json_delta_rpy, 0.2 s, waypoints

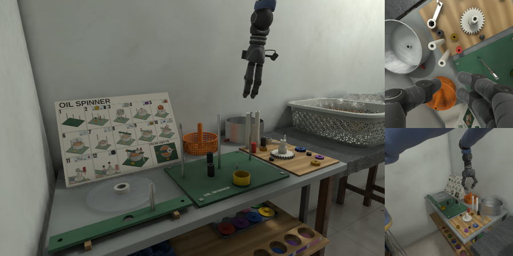R 771 -311 261, 16 1 -99, -60 80 -9, 25, tips 0 -24 176, 15 23 178, -15 23 178. Base. Camera 348 505 353, 65 -72 -25, -75 -66 -4

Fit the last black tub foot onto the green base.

{"arm": {"position": {"x": -14.1, "y": -49.2, "z": -9.0}, "rotation": {"roll": -1.6, "pitch": -2.8, "yaw": 6.1}, "thumb": {"thumb_x": 0.0, "thumb_y": 0.3, "thumb_z": -0.1}, "index": {"index_x": 0.0, "index_y": -0.5, "index_z": -0.1}, "middle": {"middle_x": 0.0, "middle_y": 0.1, "middle_z": -0.1}}}
